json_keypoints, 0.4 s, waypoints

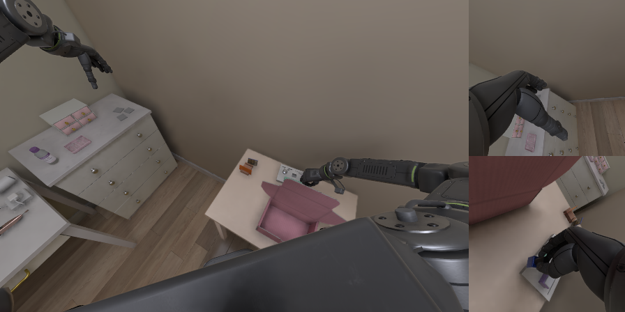R 348 -441 880, -1 -22 -97, 52 83 -20, 7, tips 13 26 104, 20 46 105, 5 46 105, -9 35 47, -18 35 43. L 722 263 1299, 0 0 -100, -98 22 0, 81, tips 13 10 103, 18 -89 104, 3 -90 105, -11 -90 102, -24 -88 86. Base. Head -15 54. Camera 125 -20 1559, 57 -15 -81, -26 -97 0
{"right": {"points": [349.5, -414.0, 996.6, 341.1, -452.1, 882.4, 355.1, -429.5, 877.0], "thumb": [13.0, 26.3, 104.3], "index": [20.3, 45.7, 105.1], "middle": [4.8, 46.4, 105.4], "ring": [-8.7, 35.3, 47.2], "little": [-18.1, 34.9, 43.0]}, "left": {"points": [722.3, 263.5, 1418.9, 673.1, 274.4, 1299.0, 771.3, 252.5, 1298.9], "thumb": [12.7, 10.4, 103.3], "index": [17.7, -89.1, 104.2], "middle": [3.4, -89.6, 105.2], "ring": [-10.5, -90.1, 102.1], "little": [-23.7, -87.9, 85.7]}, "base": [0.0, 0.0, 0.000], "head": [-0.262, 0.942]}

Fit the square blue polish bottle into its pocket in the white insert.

{"right": {"points": [393.3, -410.8, 1004.3, 386.4, -437.0, 887.0, 401.8, -424.4, 885.0], "thumb": [13.7, 37.5, 101.2], "index": [19.0, 40.6, 103.2], "middle": [4.6, 39.6, 102.2], "ring": [-8.9, 35.5, 47.0], "little": [-17.8, 34.9, 42.9]}, "left": {"points": [722.2, 263.7, 1419.1, 673.0, 274.6, 1299.1, 771.2, 252.6, 1299.0]}, "base": [0.1, 0.1, 0.000]}
